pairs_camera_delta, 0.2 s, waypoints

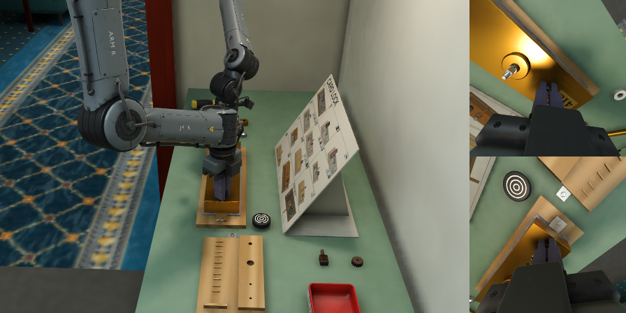R -32 95 1284, -2 84 54, -66 40 -64, 8. L -28 -13 1450, -2 84 54, -51 -48 72, 8. Base. Camera 849, 2 -84 -54

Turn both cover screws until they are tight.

R: position x=-1 y=+0 z=+0 rotation rx=-0.6 ry=+21.9 rz=+14.1 grip=-8 | L: position x=-1 y=+0 z=-1 rotation rx=-0.6 ry=+22.0 rz=+14.2 grip=-8 | base forward=+0 left=+0 turn_left=+0.0
